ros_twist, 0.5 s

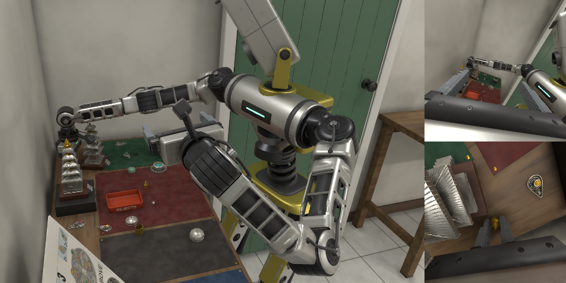R 474 -555 11, 0 0 -100, 58 81 0, 20. L 420 89 441, -25 -97 -7, -96 24 12, 110. Base. Camera 763 656 750, -54 -70 -46, -81 59 6

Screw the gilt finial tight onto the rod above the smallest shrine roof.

right_twist: {linear: {x: 0.000, y: -0.001, z: 0.040}, angular: {x: 0.00, y: 0.00, z: 0.00}}
right_gripper: {position: 0.010}
left_twist: {linear: {x: 0.000, y: 0.000, z: 0.000}, angular: {x: 0.00, y: 0.00, z: 0.00}}
left_gripper: {position: 0.110}
cmd_vel: {linear: {x: 0.000, y: 0.000}, angular: {z: 0.000}}
